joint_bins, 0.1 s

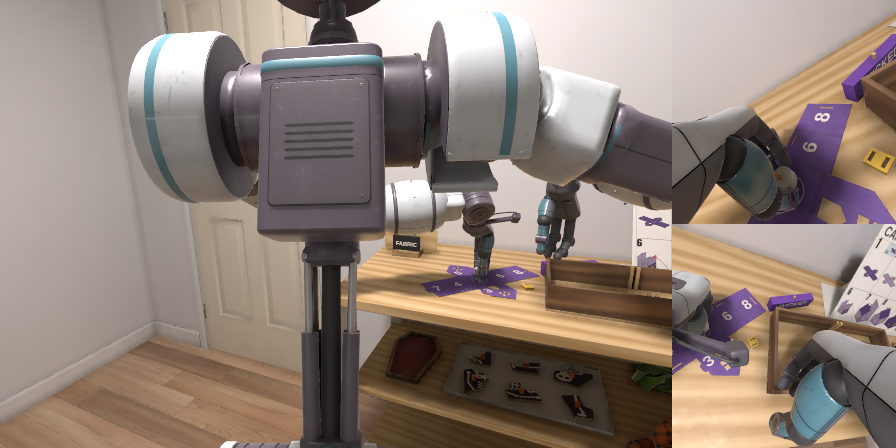R joints -4 68 28 133 62 -101 78, 429 -467 162, -27 31 -91, 59 -69 -41, 34, tips 21 31 153, 30 85 154, 6 85 154. L joints 84 -7 -86 82 25 -81 73, 631 -374 40, 0 -1 -100, -96 28 0, 28, tips 22 -32 153, 30 -81 155, 6 -82 155. Torso joints 480. Base. Camera -515 -57 473, 96 10 -24, 9 -99 -4

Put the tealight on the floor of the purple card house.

128 128 128 128 128 128 128 72 128 128 128 128 128 128 128 128 128 128 128 128 128 128 128 128 28 128 128 128 128 128 128 128 128 128 128 128 128 128
